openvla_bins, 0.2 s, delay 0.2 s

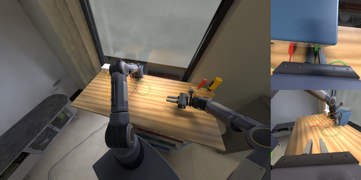R 250 65 684, -84 -9 54, 45 -67 59, 24. L 34 -132 1017, 12 29 95, 96 21 -19, 15. Base. Camera 703, 0 -67 -75

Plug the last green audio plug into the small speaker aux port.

128 128 128 128 128 128 55 127 127 125 128 128 128 67 128 128 128
